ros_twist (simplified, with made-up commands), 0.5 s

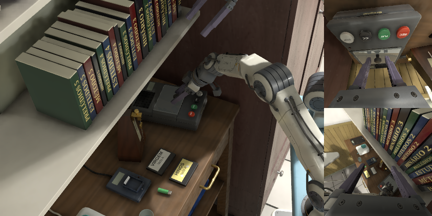R 672 -139 506, 63 44 -64, 57 -82 0, 80. L 772 -252 83, 61 -9 -79, 15 99 0, 42. Camera 545 859 1257, 17 -66 -74, -98 -17 -8

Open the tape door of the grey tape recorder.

right_twist: {linear: {x: 0.000, y: 0.000, z: 0.000}, angular: {x: 0.00, y: 0.00, z: 0.00}}
right_gripper: {position: 0.080}
left_twist: {linear: {x: 0.000, y: 0.000, z: 0.000}, angular: {x: 0.00, y: 0.00, z: 0.00}}
left_gripper: {position: 0.012}
